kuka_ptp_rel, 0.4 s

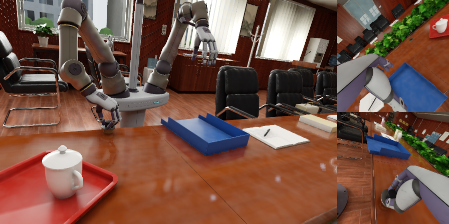R joints 50 23 120 -136 -40 54, 381 -408 46, -8 17 -98, 77 63 5, 19, tips 16 29 137, 24 65 138, 5 66 138, -13 60 134. L joints -43 26 91 -36 46 36, 505 -33 338, 0 0 -100, -93 38 0, 106, tips 17 12 136, 28 -115 137, 6 -116 138, -18 -116 134. Camera 1128 -859 421, -64 69 -33, 69 71 14

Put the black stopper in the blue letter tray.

R: PTP_REL {A1 -3.40, A2 -8.03, A3 1.29, A4 -0.97, A5 -1.06, A6 10.55}
R: GRIP(5.0)
L: PTP_REL {A1 0.02, A2 0.06, A3 -0.07, A4 0.03, A5 0.01, A6 -0.05}
